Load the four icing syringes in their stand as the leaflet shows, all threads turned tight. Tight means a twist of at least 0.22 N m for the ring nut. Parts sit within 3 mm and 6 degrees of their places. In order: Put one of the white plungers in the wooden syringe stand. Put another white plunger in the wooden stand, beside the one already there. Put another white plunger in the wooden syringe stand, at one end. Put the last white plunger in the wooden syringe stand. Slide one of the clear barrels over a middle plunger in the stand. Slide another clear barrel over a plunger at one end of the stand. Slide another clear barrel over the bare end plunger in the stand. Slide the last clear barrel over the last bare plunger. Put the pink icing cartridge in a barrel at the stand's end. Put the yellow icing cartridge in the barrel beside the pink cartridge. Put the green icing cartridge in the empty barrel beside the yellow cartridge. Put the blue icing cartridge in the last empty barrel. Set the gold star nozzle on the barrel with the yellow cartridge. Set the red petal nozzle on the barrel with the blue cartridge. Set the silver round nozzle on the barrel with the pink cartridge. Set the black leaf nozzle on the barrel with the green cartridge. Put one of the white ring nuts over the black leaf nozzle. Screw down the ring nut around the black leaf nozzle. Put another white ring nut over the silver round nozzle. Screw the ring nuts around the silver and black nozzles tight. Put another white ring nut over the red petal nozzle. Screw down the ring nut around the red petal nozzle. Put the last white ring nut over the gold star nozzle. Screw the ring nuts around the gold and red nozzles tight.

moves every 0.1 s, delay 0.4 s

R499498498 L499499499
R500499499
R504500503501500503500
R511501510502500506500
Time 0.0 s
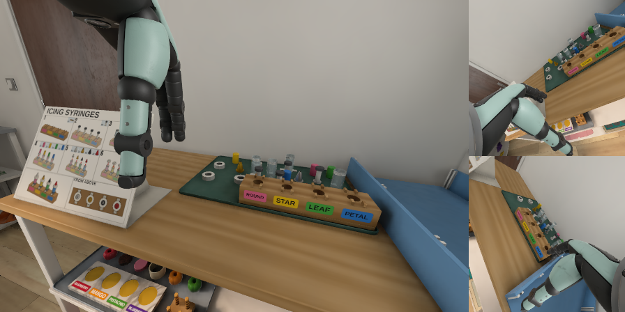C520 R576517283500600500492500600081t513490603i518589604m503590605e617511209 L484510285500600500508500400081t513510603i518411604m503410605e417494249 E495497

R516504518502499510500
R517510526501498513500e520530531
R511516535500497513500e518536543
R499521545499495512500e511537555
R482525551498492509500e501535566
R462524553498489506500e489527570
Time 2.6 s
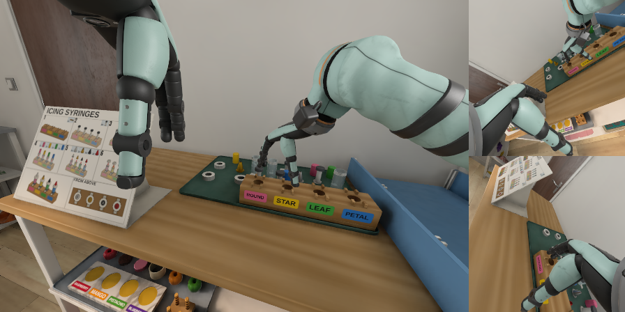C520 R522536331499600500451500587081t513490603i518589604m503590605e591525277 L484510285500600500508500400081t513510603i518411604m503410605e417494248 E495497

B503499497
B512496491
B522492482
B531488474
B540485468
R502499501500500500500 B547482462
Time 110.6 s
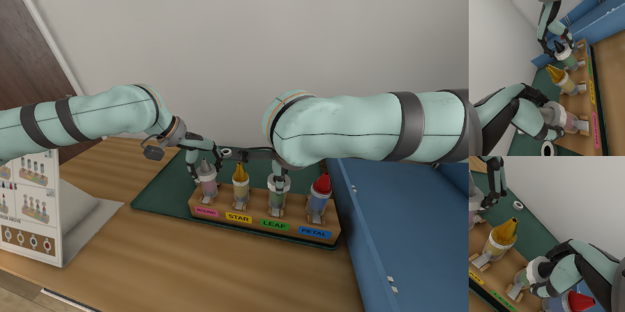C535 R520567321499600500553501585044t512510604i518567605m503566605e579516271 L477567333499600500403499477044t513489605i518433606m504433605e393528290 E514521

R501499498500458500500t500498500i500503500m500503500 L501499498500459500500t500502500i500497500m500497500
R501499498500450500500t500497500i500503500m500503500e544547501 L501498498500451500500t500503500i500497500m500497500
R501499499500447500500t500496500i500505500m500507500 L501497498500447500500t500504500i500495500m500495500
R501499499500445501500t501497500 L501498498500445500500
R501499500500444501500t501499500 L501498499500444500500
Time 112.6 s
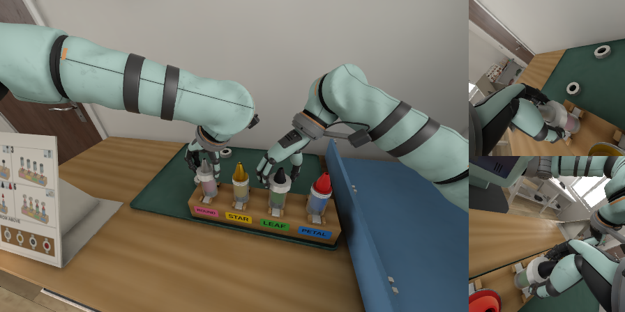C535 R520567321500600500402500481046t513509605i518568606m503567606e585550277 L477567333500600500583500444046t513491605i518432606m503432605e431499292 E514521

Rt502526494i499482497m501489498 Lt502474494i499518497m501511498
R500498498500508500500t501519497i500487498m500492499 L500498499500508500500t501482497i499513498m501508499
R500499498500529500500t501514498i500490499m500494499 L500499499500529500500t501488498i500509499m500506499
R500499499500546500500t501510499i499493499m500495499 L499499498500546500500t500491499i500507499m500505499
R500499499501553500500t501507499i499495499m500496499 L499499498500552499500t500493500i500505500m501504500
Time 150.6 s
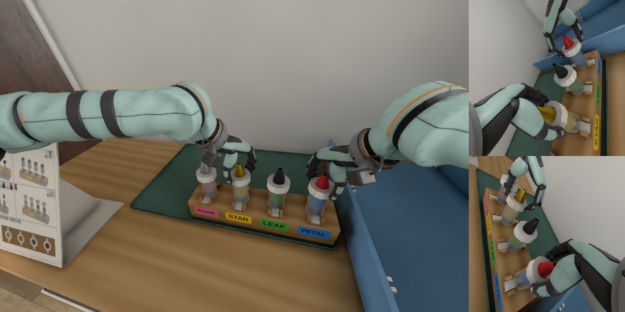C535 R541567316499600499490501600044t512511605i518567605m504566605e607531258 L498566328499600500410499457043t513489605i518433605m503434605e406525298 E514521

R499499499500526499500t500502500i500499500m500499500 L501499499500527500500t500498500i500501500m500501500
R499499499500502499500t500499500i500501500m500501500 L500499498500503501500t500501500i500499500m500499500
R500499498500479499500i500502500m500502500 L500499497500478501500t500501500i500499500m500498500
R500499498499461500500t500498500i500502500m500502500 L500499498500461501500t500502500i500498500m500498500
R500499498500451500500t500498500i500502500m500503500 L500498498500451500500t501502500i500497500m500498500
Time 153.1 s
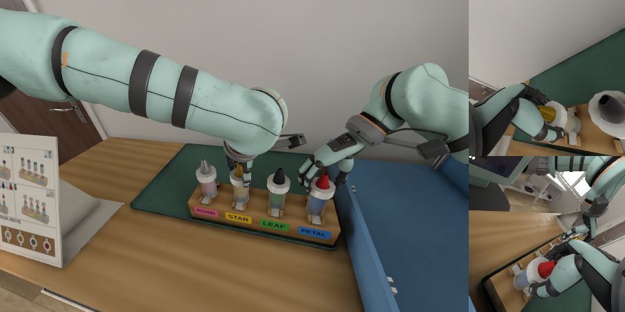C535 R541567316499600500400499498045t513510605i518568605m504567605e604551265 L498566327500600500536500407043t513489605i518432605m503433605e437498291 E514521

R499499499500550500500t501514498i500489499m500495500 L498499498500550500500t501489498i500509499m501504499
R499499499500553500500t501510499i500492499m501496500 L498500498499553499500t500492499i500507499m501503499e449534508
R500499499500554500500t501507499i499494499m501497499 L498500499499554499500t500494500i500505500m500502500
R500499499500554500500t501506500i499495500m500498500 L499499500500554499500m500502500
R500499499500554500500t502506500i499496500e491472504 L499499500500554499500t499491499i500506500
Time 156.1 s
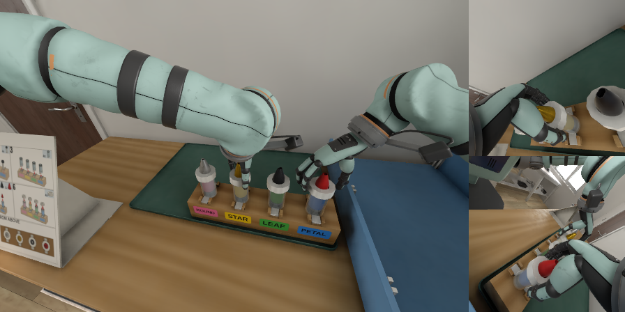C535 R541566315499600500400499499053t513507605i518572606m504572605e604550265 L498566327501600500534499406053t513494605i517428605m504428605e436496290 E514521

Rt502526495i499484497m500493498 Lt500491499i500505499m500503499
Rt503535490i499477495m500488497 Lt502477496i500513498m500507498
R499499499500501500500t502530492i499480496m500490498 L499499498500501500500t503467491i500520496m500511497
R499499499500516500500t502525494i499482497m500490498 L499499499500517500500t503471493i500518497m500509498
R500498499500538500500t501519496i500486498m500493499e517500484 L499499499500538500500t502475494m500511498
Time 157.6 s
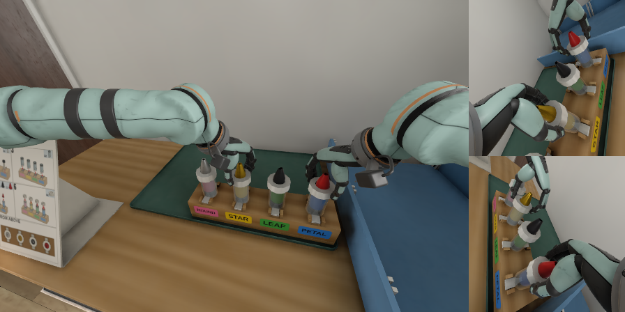C535 R541567316499600500480500598045t512510605i518568606m503567606e609532257 L498567327499600500415499447044t514490605i518433605m504434605e407522297 E514521

R499499499500537498500t501506500i500496500m500498500 L501499498499538499500t500495500i500503500m500502500
Rt500499500i500501500m500501500 Lt500501500i500499500m500499500
R500499498500490499500t500499500e510513502 L500499498500490501500t500501500
R500499498500469500500t501499500i500502500m500502500 L500499498500469501500t500502500i500498500m500498500
R500499498500455500500t500498500i500502500m500503500 L500499498500455501500t500502500i500498500m500498500
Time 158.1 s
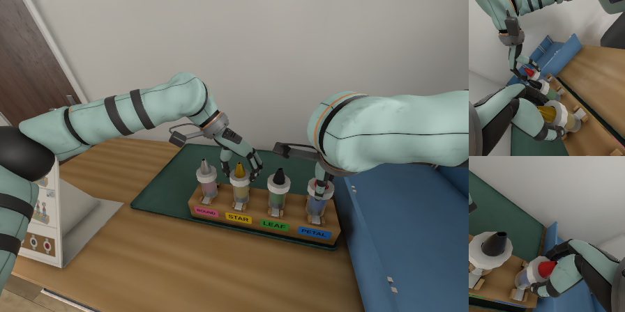C535 R541567316499600500573500569044t512511604i518568605m503567605e589512263 L498567328501600500411501545044t514490605i518432605m503434605e416533305 E514521

R500498498500448500500t500496500i500504500m500504500 L500498498501448500500t500504500i500496500m500496500
R501498498500445500500t500495500i500504500m500506500 L500497498501446499500t500504500i500495500m500494500e489471483
R502499499500444500500m500504500 L501497498500445499500i500497500
R502499500500445501500t500498500 L501498498500445500500
R502499500500445501500 L501498498501445500500
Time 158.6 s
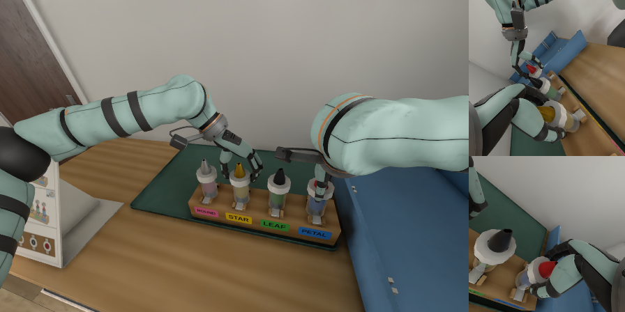C535 R540567315500600500533500594049t512508604i518570605m503570605e603526260 L498568327499600500400499498049t513492605i518430605m503431606e407527300 E514521

R501499500501444501500 L500498499501445500500t499500500
R500499500501444501500e492530513 L500498499501445500500
R500499500500445501500 L500498499501444500500e556463491
R500499500500446501500t501501500i500499500m500499500 L500497499501445501500t500499500i500501500m500501500
R499498499500461501500t501505500i500495500m500495500 L500496499502461501500t500495500i500505500m500505500
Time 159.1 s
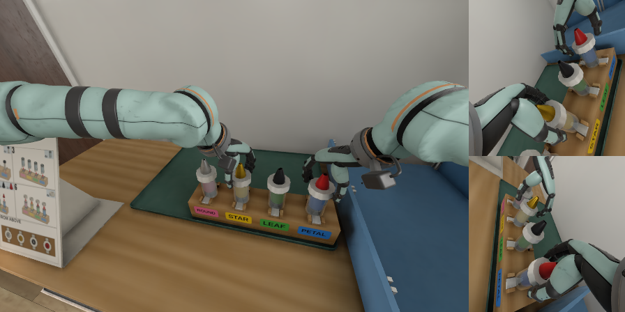C535 R541567315501600500427501569057t512504604i518574605m503574605e612545257 L498567327500600499460499408057t513496605i518426605m503426605e415510295 E514521

R499498499500483500500 L500497499502482501500
R498498499500496499500t500505500i500495500m500495500 Li500505500m500505500
Rt500505500i500496500m500495500 Lt500496500i500504500m500504500
Rt500506500i500496500m500498500 Li500502500m500501500
Rt501520497i499487498m500494498 Lt501483498i500511499m500505499
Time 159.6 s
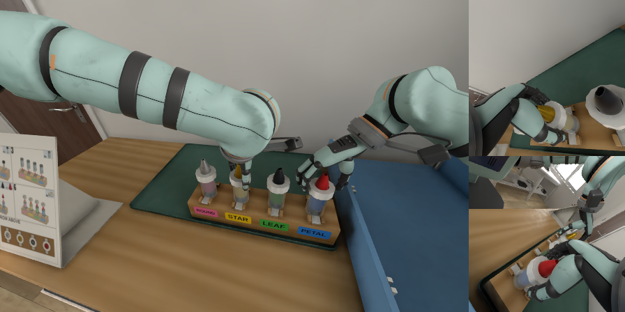C535 R541567316499600500400499499053t513506604i518571605m503572605e604551265 L498567327501600500534500406052t513493605i518429605m503428606e437496289 E514521

Rt502532492i499479496m500491498 Lt502469492i499520496m500510497
Rm500491498 Lt503466491i499522495m500512497
Rt502527493i500481496m501490498 Lt502470492m500512497
R499498498500506500500t502520496i500485498m501493499 L499498498500507500500t502478495i499517497m501509498
R500499499500527500500t501514498i500488499m501495500 L499499498500527500500t501484497i500512498m501506499
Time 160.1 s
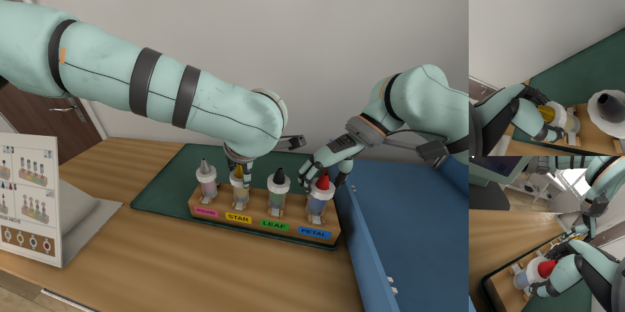C535 R541567316500600500400500498044t513511604i518568605m503567605e604551265 L498567327500600500536500407044t513489605i518432605m503432605e438496289 E514521

R500499499500545499500t501510499i499491499m500496500 L498499498499545500500t501488498i500509499m501505499
R499499498500552500500t501507499i499493499m500497499 L498499498500552500500t500491499i500507499m500503499
R499499499500554500500t501505500i499495500m500498500e513483484 L498499499500554500500t500494500i500505500m500503500
R500499499500554500500t502505500 L498499500500554500500t500494500i500504500m500502500
R500499498500553500500t502507500i499495500m500498500 L498499500500554499500t500492500i500505500
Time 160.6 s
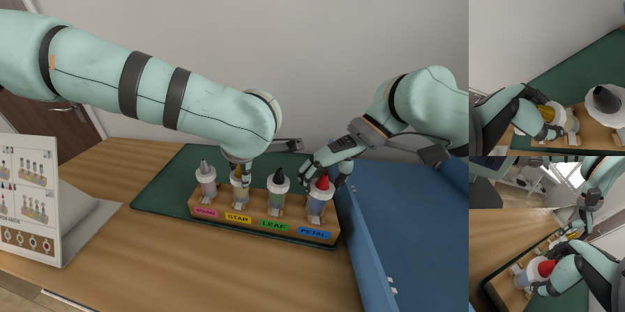C535 R541567316500600500403500525043t512512604i519568605m504567605e609549260 L498567327500600500509500400043t513489604i518433605m503433605e426501293 E514521

R499499498500553500500t502511499i499492499m500497499 L498499500499554499500t500488498i499508499m500504499
R499499499500554500500t502514498i499491499m500496499 L499499501499554499500t500485498i499510499m500505499
R499499499501554500500t502513498 L499500501499554499500t499485498i499511499
R499499498500554499500 L499500501499554499500t499486498i500510499
R498499498500554499500t502512499i500492499 L500500500499554499500t499488498i500509499
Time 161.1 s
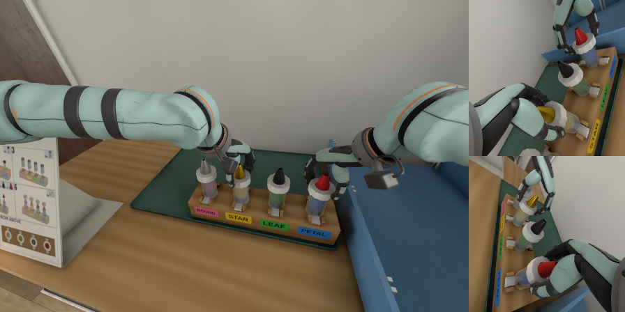C535 R541567316500600499470501595045t512510605i518568606m504567605e610535257 L498567327499600500421499439044t514490605i518432605m503433605e407519296 E514521

R498499499500547498500t502508500i500495500m500498500 L500500500499547499500t499492499i500506499m501503499
R499499499500526498500t500502500i500499500m500499500 L500500500500527500500t500498500i500501500m500501500
R499499499500502499500t500499500i500501500m500501500 L501499499500503500500t500501500i500499500m500499500e506498502
R499499498499478500500t500499500i500501500m500502500 L502498498500479501500i500499500m500499500
R500499498499461500500t500498500i500502500m500502500 L501499498500461501500t500502500i500498500m500498500
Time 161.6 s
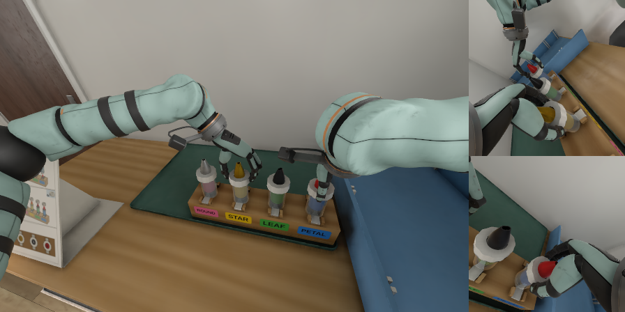C535 R541568315499600500565500576044t512511604i518567605m503566605e590513263 L498567327500600500406500534044t514489605i518432605m503433605e414533305 E514521

R501499499500452501500t500498500i500502500m500503500e543547492 L500498498500451500500t500502500i500498500m500497500e487493493
R501499499500447501500t500495500i500505500m500506500 L500498498501446500500t500505500i499494500m500494500e486474483
R502499499501445500500 L500498499501445499500i500496500m500495500
R502497498501444501500t500497500 L500495497501446499500
R501499498500444501500 L500499497500445500500
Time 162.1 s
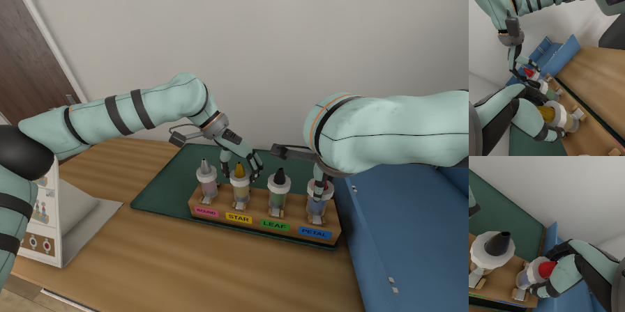C535 R540567315500600499542501591049t512508605i518570606m503569605e601523261 L498567327499600500400499509048t513491605i518430605m503431605e408529301 E514521

R501499501500445501500 L501499499501444500500t499500500
R501500501500445501500e496533509 L501498500501444500500e542465496
R500499500500445501500 L500498499501445500500
R499498499500445501500t501500500 L500497499501445501500
R499498499500451501500t501504500i500497500m500496500 L499497498501451501500t500496500i500504500m500504500
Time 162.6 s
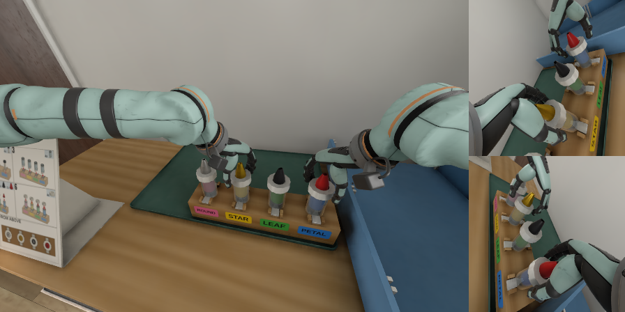C535 R541567315501600499443501582058t512504605i518574606m503574605e612543256 L498568327500600499442499419057t513496605i518426605m503426605e413511295 E514521

R499499499500472501500t500505500i500496500m500495500 L499497498501471501500t500495500i500505500m500505500
R498498499500491500500m500495500 Li500505500m500505500
R497498499500498499500t500504500i500496500m500495500 Lt500496500i500505500m500505500
Rt500504500i500496500m500496500 Lt500499500i500501500m500501500
Rt500505500m500498500 Lt501487498i500508499m500504499
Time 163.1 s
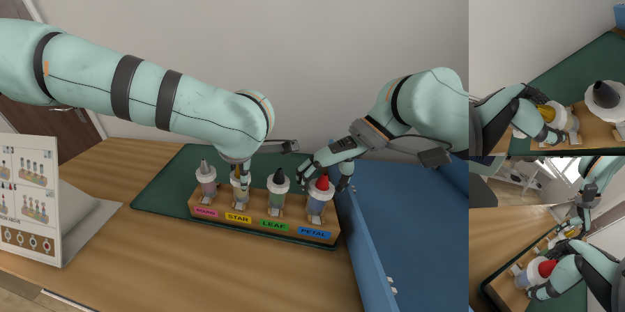C535 R541567315499600500400499501055t513506605i518573606m503573605e604551265 L498567327501600500532499405054t513494605i518427605m503427605e437496290 E514521

Rt501518498i500489499m500495499 Lt502473494i499517497m500508498
Rt503531492i499481496m500491497 Lt503465490i499523495m500511497
Rt503531491i499480495m500490497 Lt502471493i499520496m501509498
R499498498500501500500t502529493i499480496m501489498 Lt502475494i499519496m501510498
R500498498500512500500t501521496i500485498m501492499 L499498499500513500500t502482497i500514498m501507499
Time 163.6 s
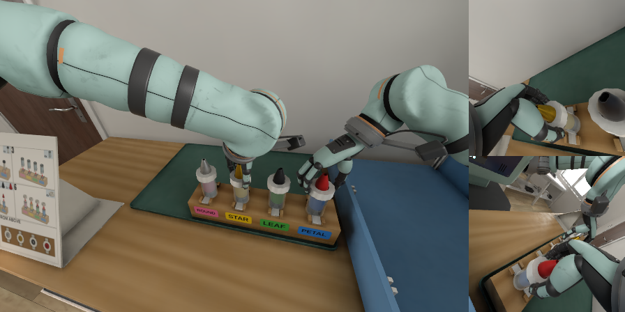C535 R541567316500600500400500498045t512511605i518568606m503567605e604551265 L498567327500600500536500407043t513488604i518432605m503433605e438496290 E514521

R500499499500528500500t501516497i500488498m501494499 L499499500500532500500t501487498i500510499m500505500
R499499499500537500500t501511498i500492499m500495499 L499499500500543500500t501491499i500508500m500503500
R500499499500539500500t501508499i500494500m500496500 L498499500500546500500t500493500i499506500
R500498499500539500500t501506500i500496500m500497500 L499499500500546499500t500495500i500505500m500502500e458531507
R500498499500539500500t501505500m500498500 L499499500500546499500
